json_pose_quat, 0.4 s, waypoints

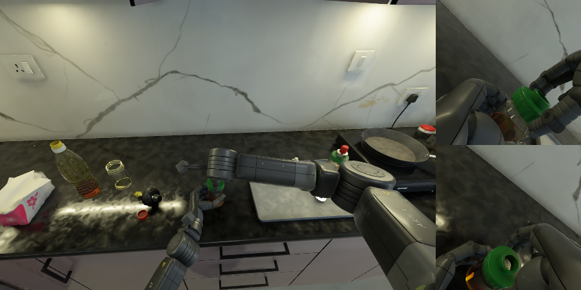R 478 -21 115, -1 1 -100, 100 -6 -1, 65, tips 15 7 124, 24 86 125, 7 87 125, -10 40 65, -22 40 59. L 481 -19 63, 57 -81 -13, -82 -57 1, 51, tips 16 -13 124, 21 -79 125, 4 -80 125, -13 -81 122, -28 -77 109. Base. Head -3 40. Camera 77 -5 625, 76 -4 -64, -5 -100 0
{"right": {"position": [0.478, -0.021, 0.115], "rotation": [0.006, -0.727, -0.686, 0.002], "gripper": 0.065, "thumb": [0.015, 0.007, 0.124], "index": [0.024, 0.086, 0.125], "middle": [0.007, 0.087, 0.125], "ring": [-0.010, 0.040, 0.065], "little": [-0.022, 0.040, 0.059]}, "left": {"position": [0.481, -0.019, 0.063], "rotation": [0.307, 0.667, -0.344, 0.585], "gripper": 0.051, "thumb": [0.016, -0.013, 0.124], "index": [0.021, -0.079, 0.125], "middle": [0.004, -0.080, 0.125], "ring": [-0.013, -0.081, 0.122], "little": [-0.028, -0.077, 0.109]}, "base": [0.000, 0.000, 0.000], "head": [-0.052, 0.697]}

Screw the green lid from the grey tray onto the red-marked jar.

{"right": {"position": [0.479, -0.023, 0.115], "rotation": [0.008, -0.383, -0.924, 0.003], "thumb": [0.016, 0.007, 0.124], "index": [0.024, 0.087, 0.125], "ring": [-0.010, 0.040, 0.066]}, "left": {"position": [0.481, -0.020, 0.063], "gripper": 0.036, "thumb": [0.017, -0.056, 0.111], "index": [0.020, -0.055, 0.120], "middle": [0.005, -0.066, 0.122], "ring": [-0.013, -0.077, 0.121], "little": [-0.027, -0.075, 0.109]}, "head": [-0.050, 0.695]}
